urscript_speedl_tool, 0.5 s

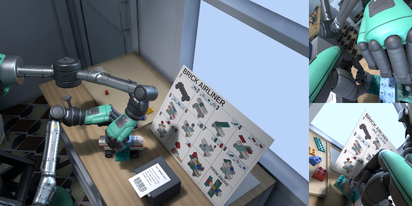R -132 783 708, 57 82 6, 79 -57 23, 0, tips 21 44 80, 17 48 125, 6 44 75, -10 40 66, -22 39 60. L -122 780 613, 0 100 0, 84 0 54, 15, tips 15 -25 124, 15 -67 125, 7 -45 62, -10 -42 56, -22 -42 51. Base. Camera 1717, 0 69 72, 100 0 0

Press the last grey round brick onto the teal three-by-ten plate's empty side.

speedl(in_tool([0.000, 0.010, 0.012, 0.00, 0.01, -0.01]), a=5) # right
rq_move(255) # right
set_thumb([0.000, 0.000, 0.000]) # right
set_index([0.000, 0.000, 0.000]) # right
set_middle([0.000, 0.000, 0.000]) # right
set_ring([0.000, 0.000, 0.000]) # right
set_little([0.000, 0.000, 0.000]) # right
speedl(in_tool([0.002, 0.001, 0.045, -0.01, 0.01, -0.03]), a=5) # left
rq_move(255) # left
set_thumb([0.000, 0.000, 0.000]) # left
set_index([0.000, 0.000, 0.000]) # left
set_middle([0.000, 0.000, 0.000]) # left
set_ring([0.000, 0.000, 0.000]) # left
set_little([0.000, 0.000, 0.000]) # left
set_base([0.000, 0.000, 0.000])
